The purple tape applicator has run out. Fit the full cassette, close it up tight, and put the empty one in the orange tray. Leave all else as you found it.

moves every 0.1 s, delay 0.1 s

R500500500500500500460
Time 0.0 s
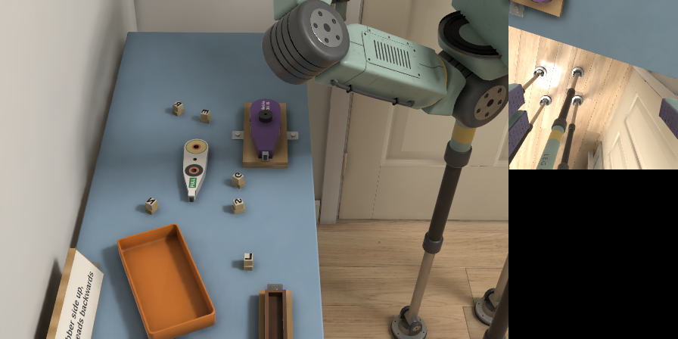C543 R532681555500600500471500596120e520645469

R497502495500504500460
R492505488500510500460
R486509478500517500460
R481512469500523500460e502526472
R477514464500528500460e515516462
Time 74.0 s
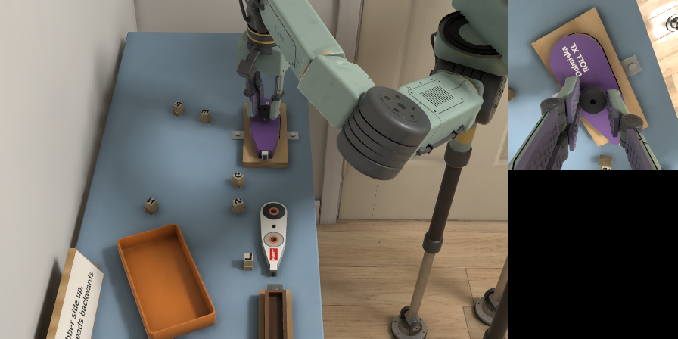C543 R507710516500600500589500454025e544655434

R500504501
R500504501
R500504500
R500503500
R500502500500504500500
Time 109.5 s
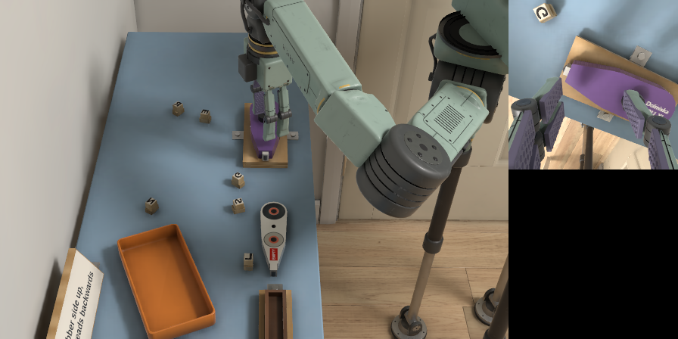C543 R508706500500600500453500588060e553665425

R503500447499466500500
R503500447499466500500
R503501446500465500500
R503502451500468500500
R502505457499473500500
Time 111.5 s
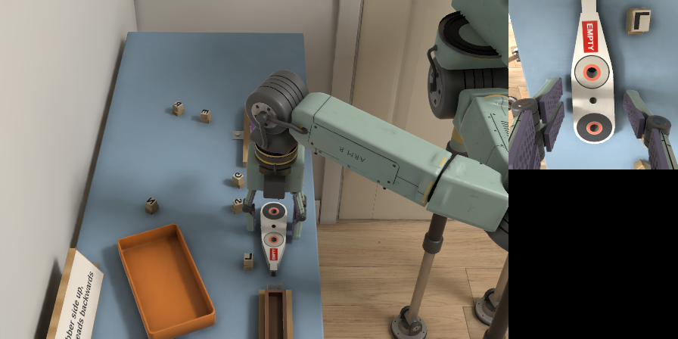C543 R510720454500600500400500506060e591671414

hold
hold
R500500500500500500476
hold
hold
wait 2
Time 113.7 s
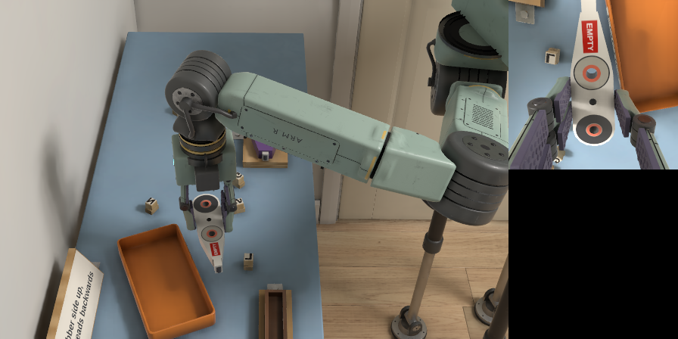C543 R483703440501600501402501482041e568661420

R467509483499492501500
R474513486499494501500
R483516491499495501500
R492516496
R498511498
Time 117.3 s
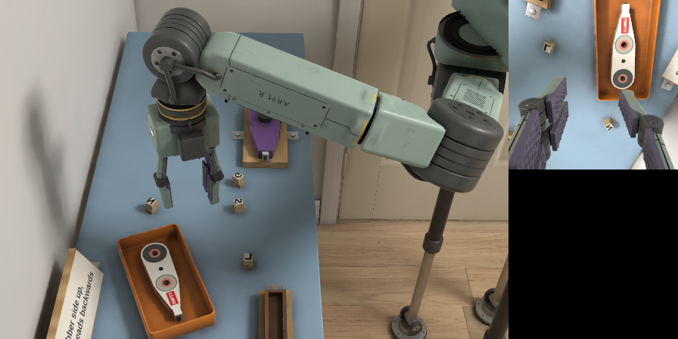C543 R479685438499600500406499466052e565652425

hold
hold
hold
hold
hold
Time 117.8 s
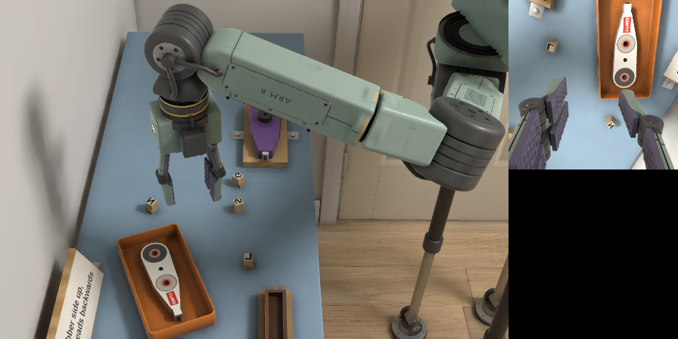C543 R480685438500600500406500466052e565652425

hold
hold
hold
hold
hold
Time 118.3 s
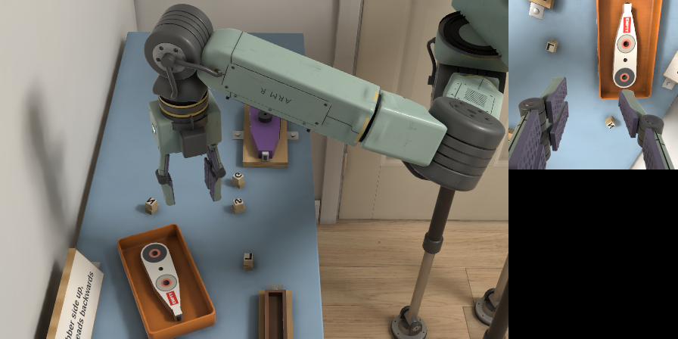C543 R480685438500600500406500466052e565652425

done
